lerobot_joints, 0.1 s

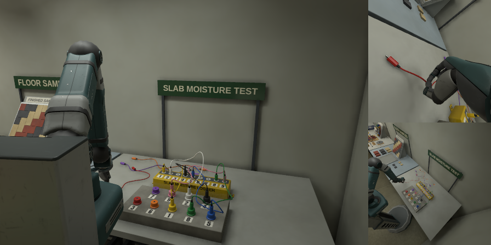R joints -13 44 130 -33 -16, 506 109 57, 10 -15 -98, 90 44 2, 0, tips 17 39 107, 19 51 108, 7 45 62. Torso joints 757. Base. Camera -420 -315 597, 96 9 -25, 9 -100 0
{"j1.pos": -13.1, "j2.pos": 43.7, "j3.pos": 129.9, "j4.pos": -33.2, "j5.pos": -16.5, "grip.pos": 0, "thumb_x.pos": 17.2, "thumb_y.pos": 39.0, "thumb_z.pos": 107.4, "index_x.pos": 19.1, "index_y.pos": 51.5, "index_z.pos": 108.5, "middle_x.pos": 6.5, "middle_y.pos": 45.2, "middle_z.pos": 62.3, "t1.pos": 756.8, "forward.pos": 0.0, "left.pos": 0.0, "turn_left.pos": 0.0}

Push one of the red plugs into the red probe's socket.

{"j1.pos": -12.3, "j2.pos": 51.1, "j3.pos": 125.7, "j4.pos": -36.8, "j5.pos": -16.2, "grip.pos": 0, "thumb_x.pos": 19.2, "thumb_y.pos": 49.5, "thumb_z.pos": 100.9, "index_x.pos": 21.1, "index_y.pos": 42.0, "index_z.pos": 102.0, "middle_x.pos": 6.5, "middle_y.pos": 45.3, "middle_z.pos": 62.3, "t1.pos": 756.9, "forward.pos": 0.0, "left.pos": 0.0, "turn_left.pos": 0.0}
